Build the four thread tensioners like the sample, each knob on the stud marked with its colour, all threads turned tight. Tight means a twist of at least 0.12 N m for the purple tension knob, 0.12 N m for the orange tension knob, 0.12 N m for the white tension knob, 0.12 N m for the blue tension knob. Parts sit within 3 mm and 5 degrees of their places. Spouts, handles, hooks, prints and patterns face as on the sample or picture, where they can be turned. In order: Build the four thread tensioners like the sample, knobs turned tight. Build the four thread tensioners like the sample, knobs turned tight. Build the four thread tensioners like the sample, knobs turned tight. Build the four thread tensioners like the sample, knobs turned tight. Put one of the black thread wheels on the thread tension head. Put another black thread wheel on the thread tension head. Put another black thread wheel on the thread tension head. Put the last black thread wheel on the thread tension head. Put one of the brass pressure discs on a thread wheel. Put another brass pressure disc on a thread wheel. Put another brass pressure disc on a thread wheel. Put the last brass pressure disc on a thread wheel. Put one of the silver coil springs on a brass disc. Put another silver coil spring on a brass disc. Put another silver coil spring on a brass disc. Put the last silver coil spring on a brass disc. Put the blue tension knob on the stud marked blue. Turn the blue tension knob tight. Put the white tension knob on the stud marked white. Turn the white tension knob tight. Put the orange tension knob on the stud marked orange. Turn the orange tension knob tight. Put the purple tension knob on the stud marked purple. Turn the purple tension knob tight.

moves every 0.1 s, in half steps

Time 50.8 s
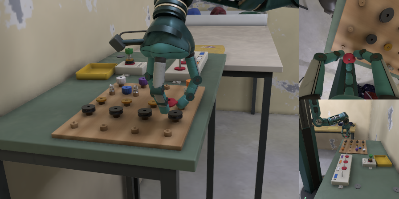C520 R507558401500600500540500592028t500477652i519511651m480511651e577509433

R516452588500524500500
R517466600500524500500
R519482607501524499500
R520494605501524499500
R520502605501524499500
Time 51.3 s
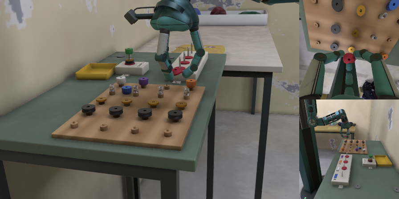C520 R512551427500600499559501581028t500477652i519511651m480511651e586509433

R520502605503524500500
R519502607503524500500
R519502607501524499500
R519502607501524499500
R519502607503524500500
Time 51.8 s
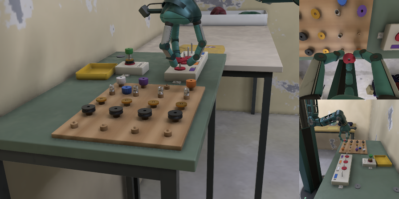C520 R518552455500600499576501565028t500477652i519511651m480511651e585509430

R517500608503522500500
R517500608501522499500
R517502608501524499500
R519502607501524499500
R519500607503524500500
